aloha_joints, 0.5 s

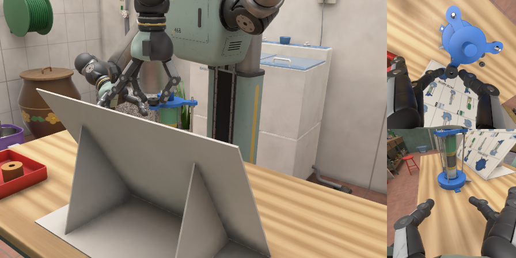R joints 24 28 -36 115 -58 -5 134, 432 93 93, 6 94 -34, 100 -6 0, 70, tips 0 -44 145, 23 103 129, 0 43 146, -23 102 129. L joints -39 136 42 109 -71 30 94, 500 310 209, 0 0 -100, -64 77 0, 28, tips 0 23 144, 23 -92 138, 0 -23 146, -23 -93 137. Torso joints 647. Camera 969 978 438, -62 -70 -35, -75 66 2
[-0.674, 2.372, 0.730, 1.901, -1.241, 0.522, 1.644, 0.22, 0.000, 0.023, 0.144, 0.023, -0.092, 0.138, 0.000, -0.023, 0.146, -0.023, -0.093, 0.137, 0.414, 0.493, -0.632, 2.008, -1.010, -0.085, 2.332, 0.55, 0.000, -0.044, 0.145, 0.023, 0.103, 0.129, 0.000, 0.043, 0.146, -0.023, 0.102, 0.129, 0.647]

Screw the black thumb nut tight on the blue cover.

[-0.721, 2.345, 0.804, 1.888, -1.307, 0.502, 2.675, 0.19, 0.000, 0.022, 0.145, 0.023, -0.102, 0.129, 0.000, -0.019, 0.147, -0.023, -0.103, 0.129, 0.414, 0.494, -0.632, 2.008, -1.010, -0.085, 2.332, 0.56, 0.000, -0.046, 0.145, 0.023, 0.103, 0.129, 0.000, 0.043, 0.146, -0.023, 0.102, 0.129, 0.647]
